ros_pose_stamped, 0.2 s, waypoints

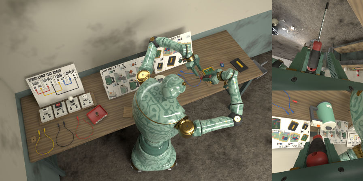R 427 -11 436, -25 65 -72, -93 -37 -1, 32. L 404 49 458, 23 -62 -75, 93 36 -1, 48. Base. Camera -497 -561 1862, 26 45 -85, 83 -55 -3
right_pose: {position: {x: 0.4270, y: -0.0112, z: 0.4356}, orientation: {x: -0.768, y: 0.519, z: 0.309, w: 0.213}}
right_gripper: {position: 0.0320}
left_pose: {position: {x: 0.4044, y: 0.0493, z: 0.4578}, orientation: {x: 0.525, y: 0.773, z: -0.205, w: 0.291}}
left_gripper: {position: 0.0479}
base: {forward: 0.0000, left: 0.0000, turn_left: 0.000}

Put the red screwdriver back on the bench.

right_pose: {position: {x: 0.4271, y: -0.0113, z: 0.4358}, orientation: {x: -0.772, y: 0.514, z: 0.312, w: 0.208}}
right_gripper: {position: 0.0000}
left_pose: {position: {x: 0.4048, y: 0.0477, z: 0.4559}, orientation: {x: 0.524, y: 0.773, z: -0.208, w: 0.290}}
base: {forward: 0.0001, left: -0.0002, turn_left: 0.000}
